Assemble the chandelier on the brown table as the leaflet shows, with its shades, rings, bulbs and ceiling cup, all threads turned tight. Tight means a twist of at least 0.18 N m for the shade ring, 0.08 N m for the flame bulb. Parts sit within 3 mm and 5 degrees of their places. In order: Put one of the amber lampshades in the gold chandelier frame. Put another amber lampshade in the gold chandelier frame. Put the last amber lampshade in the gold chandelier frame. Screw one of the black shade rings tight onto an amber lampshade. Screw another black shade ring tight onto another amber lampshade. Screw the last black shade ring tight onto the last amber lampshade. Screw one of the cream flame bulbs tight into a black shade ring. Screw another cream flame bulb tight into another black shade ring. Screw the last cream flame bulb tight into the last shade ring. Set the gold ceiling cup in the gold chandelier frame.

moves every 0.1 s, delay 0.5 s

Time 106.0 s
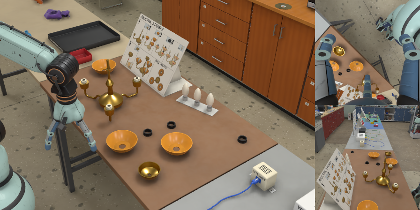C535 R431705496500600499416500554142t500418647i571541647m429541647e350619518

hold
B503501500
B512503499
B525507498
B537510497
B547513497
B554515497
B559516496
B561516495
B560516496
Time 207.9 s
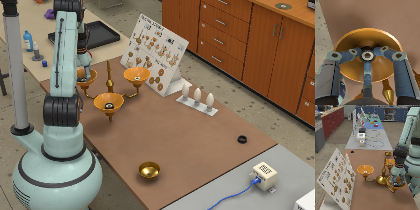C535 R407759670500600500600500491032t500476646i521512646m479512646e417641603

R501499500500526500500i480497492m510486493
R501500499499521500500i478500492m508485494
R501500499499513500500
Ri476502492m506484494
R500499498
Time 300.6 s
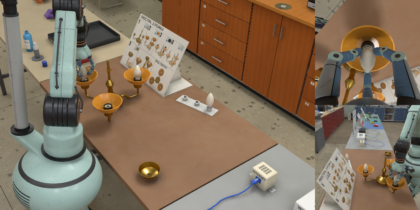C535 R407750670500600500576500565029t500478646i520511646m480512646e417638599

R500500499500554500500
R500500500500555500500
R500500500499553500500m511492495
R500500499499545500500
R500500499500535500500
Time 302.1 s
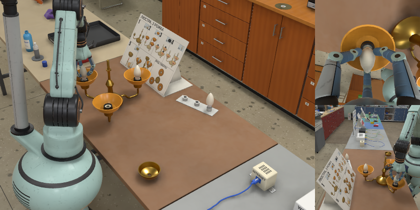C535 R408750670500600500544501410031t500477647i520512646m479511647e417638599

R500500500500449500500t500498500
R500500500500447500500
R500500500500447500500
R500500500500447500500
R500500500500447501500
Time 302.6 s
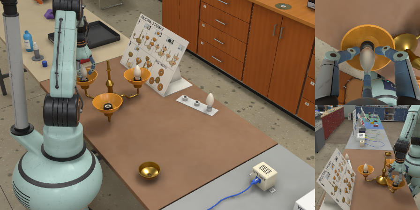C535 R408750670500600500582500443043t500470647i525514646m474514647e417638599

R500500500500447501500
R500500500501448500500
R500500500501446500500
R500500500500446500500
R500500500500447500500
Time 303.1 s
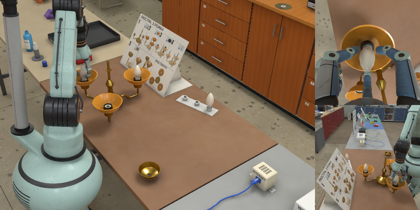C535 R407750670500600500588500547044t500470647i526515646m474515647e417638599

R500500500500447500500
R500500500500447500500
R500500500500446500500
R500500500500447500500
R500499500500447500500
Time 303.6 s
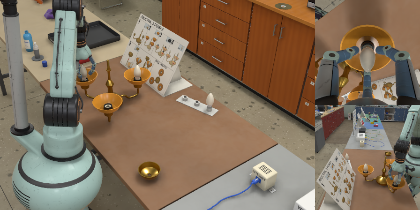C535 R408750670500600501517499599044t500470647i526515646m474515647e417638599

R500500500500448500500
R500500500500446500500
R500500500500447500500
R500500500500449500500
R500500500500456500500
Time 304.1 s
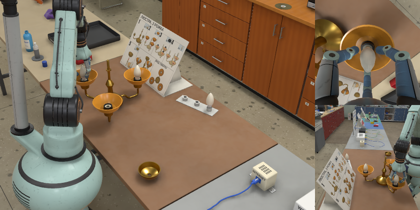C535 R408750670500600500426500568044t500470647i526515646m474515647e417638599

R500500500500465500500
R500500500500480500500
hold
hold
hold
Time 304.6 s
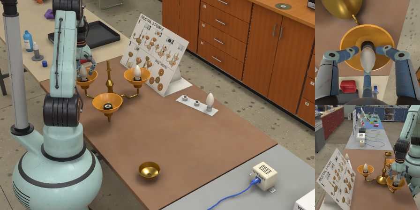C535 R408750670500600500402500478044t500470647i526515646m474515647e417638599

R500500500500503500500t500513500i490495500m511494500
R500500500500505500500
R500500500500506500500t500512500i489494500m511494500
R500500500500509500500t500503498i498499498m504498498
R499501500500519500500t500507495i492495495m509494494
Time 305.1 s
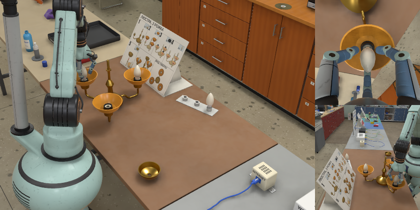C535 R408750670500600500408500462044t500470647i526515646m474515647e417638599

R499501500500530500500t500511493i487493492m514491491
R500500500500541500500t500512494i486493493
R500500500500549500500t500512495
R500500500500553500500
R500500500500555500500
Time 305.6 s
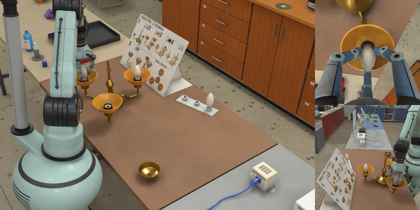C535 R408750670500600500402500479031t500477647i521511647m480512647e417638599

R500500500500554500500
R500500500499554500500
R500500500499554500500
R500500500500555500500
R500500500500554500500
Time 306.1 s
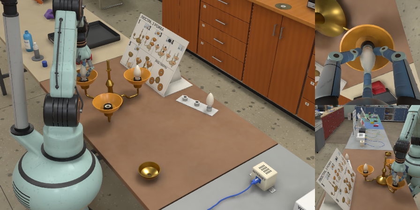C535 R408750670500600500431500572029t500478646i520511646m480511646e417638599

R500500500500554500500
R500500500500553499500
R500500500500554499500i486494494m512491494
R500500501500554500500
R500500501500554500500
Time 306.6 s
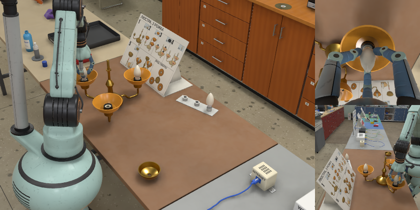C535 R407750670500600500516500599029t500478646i520511646m480511646e417638599

R501500500500555500500
R501500500500554500500
R500500500500554500500
R500500500500553500500
R501500500500555500500
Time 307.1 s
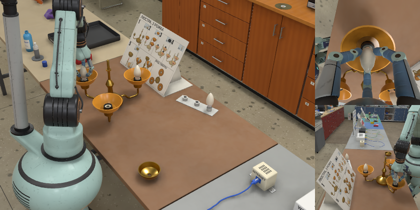C535 R407750670500600500593500538029t500478646i520511646m480511646e417638599

R501500500499553500500
R500500499499546500500
R500500499500534500500
R500500499500520500500
hold
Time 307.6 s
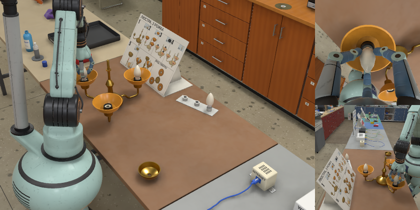C535 R407751670500600500581500441029t500478646i520511646m480511646e417638599

hold
hold
R500500500500498500500t500506498i494496497m507496497
R500500500500495500500t500501500i499500500m501500500
R500500500500492500500t500498500i502501500m498501500
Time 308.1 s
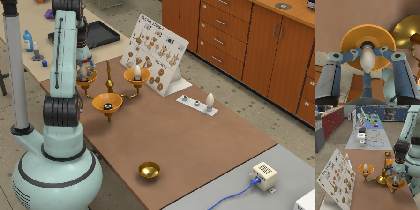C535 R407751670500600500539500408029t500478646i520511646m480511646e417638599

R500500500500489500500t500496500i504502500m497502500
R500500500500477500500t500494500i505503500m495503500
R500500500500465500500t500494500i505503500m496503500
R500500500500456500500t500497500i503501501m498502500
R500500500501450500500
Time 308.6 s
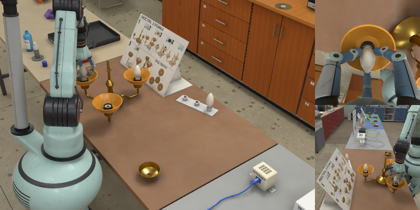C535 R407751670500600500547500412033t500476647i521513646m478511647e417638599

R500500500501448501500
R500500500500446500500i499500500
R500500500500447500500
R500500500500446500500
R501500500500446500500
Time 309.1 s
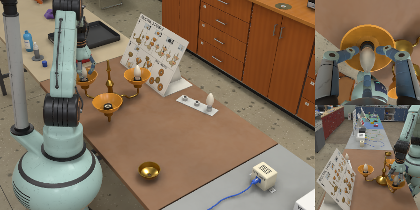C535 R407751670500600500591500459044t500470647i526515647m474514647e417638599

R500500500500447500500
R500500500500447500500
R500500500500447501500
R500499500500447501500
R500500500500446500500
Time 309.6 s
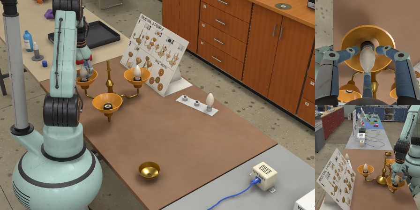C535 R408751670500600500583500556044t500470647i526515647m474515647e417638599

R500500500500447500500
R500500500500447500500
R500500500500446500500
R500500500500446500500
R500500500500447500500
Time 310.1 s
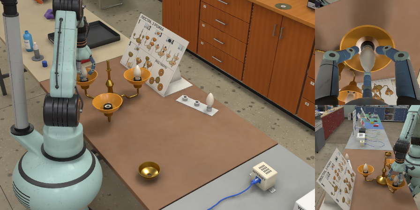C535 R408750670500600500496500600044t500470647i526515647m474515647e417638599

R500500500500447500500
R500500500501446500500
R500500500501449500500
R500500500500455500500
R500500500500464500500
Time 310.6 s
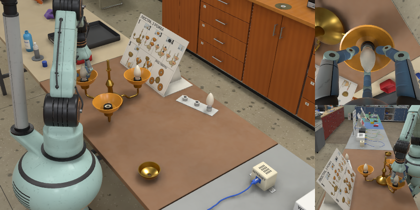C535 R408750670500600500414500551044t500470647i526515647m474515647e417638599

R500500500500481500500
hold
hold
R500500500500502500500t500507500i494496500m506497500
R500500500500504500500t500513500i489493500m511494500
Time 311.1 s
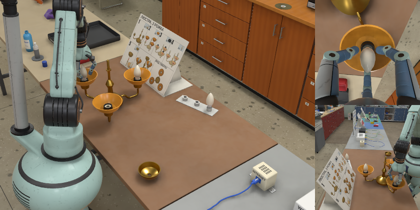C535 R408751670500600500407500463044t500470647i526515647m474515647e417638599

R500500500500507500500t500513500i489493500m511494500
R500500500500510500500t500502498i496498498m504498498
R500501500500518500500t500507496i490495494m510494494
R500501500500529500500t500512493i483491490m516490490
R500500500500541500500t500514493i482490490m517489490
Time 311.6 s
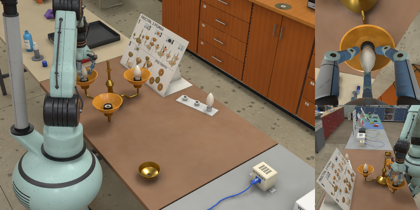C535 R408750670500600500407500464033t500476647i521512647m478512647e417638599

R500500500500549500500
R500500500500554500500t500513494
R500499500499554500500
R500499500499555500500i482492490
R500499500500554500500
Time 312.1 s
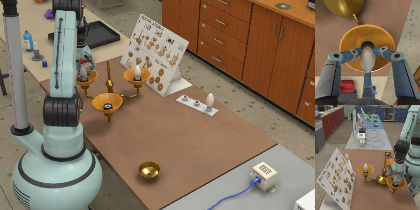C535 R408751670500600500400500508029t500478646i520511647m480512646e417638599

R500499500500554500500
R500499500500555500500
R500499500500554500500
R500499500500554500500
R501499500500554500500
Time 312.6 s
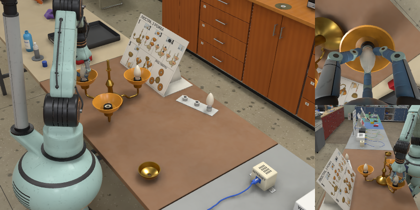C535 R407751670500600500454500589029t500478646i520511646m480512646e417638599

R501499500500553500500
R500499500500554500500
R500499500500555500500
R500499500500555500500
R500499499500554500500
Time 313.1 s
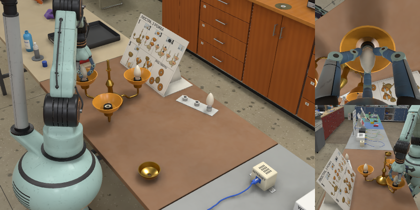C535 R407751670500600500552500585029t500478646i520511646m480512646e417638599

R500499499499554500500
R500499499499553500500i482493491m515488491
R501499500500549499500
R501499500500542499500
R500499499500536500500i479496491m513486492
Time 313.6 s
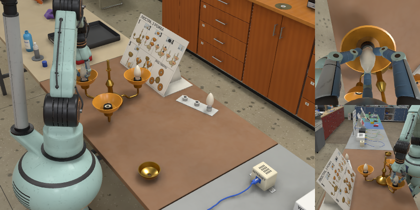C535 R407751670500600500600500500029t500478646i520511646m480512646e417638599

R500500499500531500500i476500491m509484493
R500500498500526500500i474503491
R500500498499521500500i474504491m507481493
R500500498499513500500i474506491m507480493
Rt501513494i475507491m507477492
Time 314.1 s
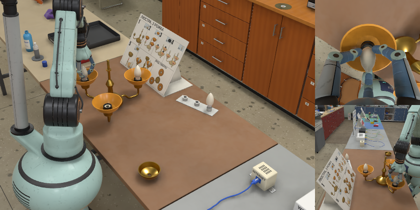C535 R407751671500600500566500425029t500478646i525505646m485514645e417638599

hold
hold
Rt500507497i488503496m505489496
Rt500500501i500499500m501500500
Rt500498500i502501500m498501500
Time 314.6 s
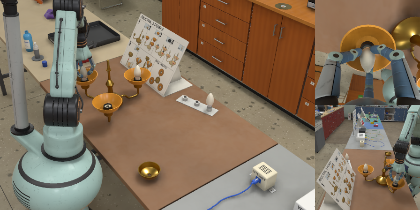C535 R408751671500600500541500409028t500478646i521504645m484516646e417638599

Rt500496500i503503500m496501500
Rt500492499i506508500m491502500
Rt500491500i507509501m491500501
Rt500495500i503510501m493499501
Ri500506501m496498501
hold
Ri499501500
Rm499499500
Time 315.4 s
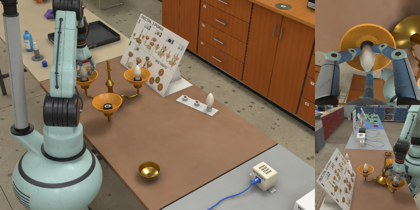C535 R407751670500600500540500408041t500471646i527508646m479518646e417638599

hold
Rm499500500
R500496500500499500500t500496500i504503500m496502500
R500489500500496500500
R500478500500491500500i503502500
R500466500500485500500m498501500
R505457501500480500500
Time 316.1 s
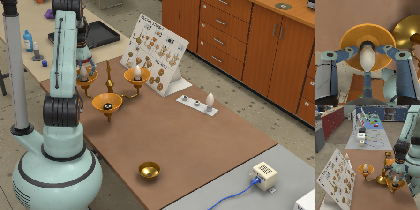C535 R407751670500600500540500408048t500467646i528516647m472516647e417638599

R513453503500477500500
R526459505500475500500
R540474507500474500500
R550489509500474500500
R553501509500475500500
